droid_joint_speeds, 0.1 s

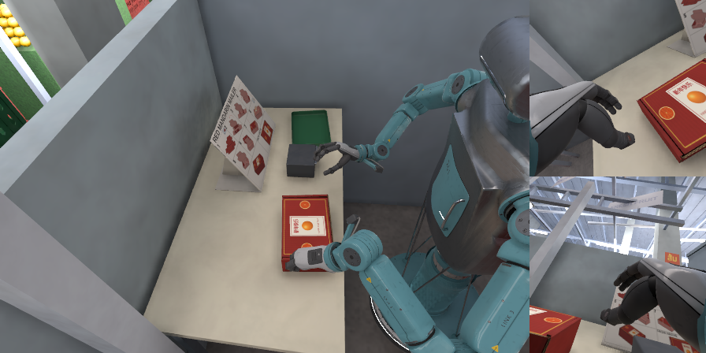R joints 23 53 -59 117 -87 -45 147, 492 -147 153, 77 54 -34, 48 -14 87, 52, tips 15 13 125, 21 80 125, 4 80 125. L joints 46 50 -32 120 45 -83 56, 515 235 165, 1 -24 -97, -99 -11 2, 52, tips 15 -13 125, 21 -80 126, 4 -81 125. Torso joints 279. Base. Camera 497 624 952, 17 -65 -74, -98 -15 -10

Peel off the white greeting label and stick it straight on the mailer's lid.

[0.01, 0.00, 0.00, -0.03, -0.01, 0.01, 0.04, 0.46, 0.000, 0.000, 0.000, 0.000, 0.000, 0.000, 0.000, 0.000, 0.000, -0.21, 0.35, 0.24, -0.01, 0.29, 0.22, -0.17, 0.45, 0.000, 0.000, 0.000, 0.000, 0.000, 0.000, 0.000, 0.000, 0.000, 0.000, 0.000, 0.000, 0.00]
